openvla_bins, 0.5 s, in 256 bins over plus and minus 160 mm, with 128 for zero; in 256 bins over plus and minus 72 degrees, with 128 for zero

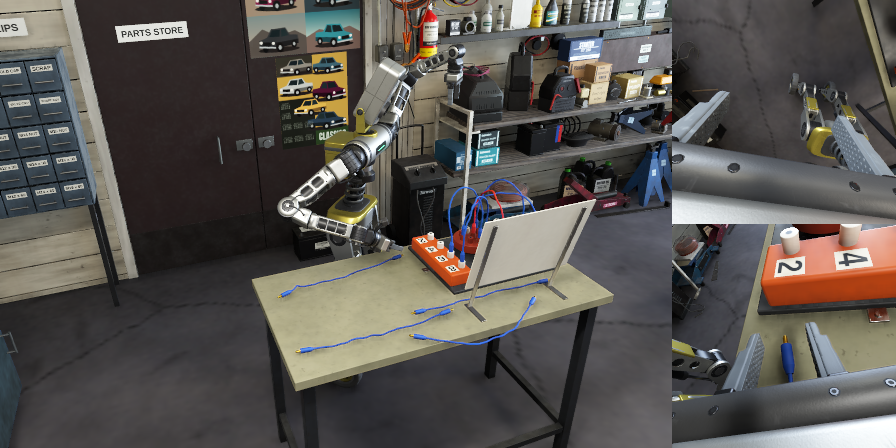R 243 87 2204, 75 23 62, 52 37 -77, 46. L 534 -568 2475, 4 89 45, -42 42 -80, 110. Base. Camera 1151, -4 -89 -45

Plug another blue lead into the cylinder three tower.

129 134 136 128 128 128 106 128 128 128 128 128 128 255 128 128 128
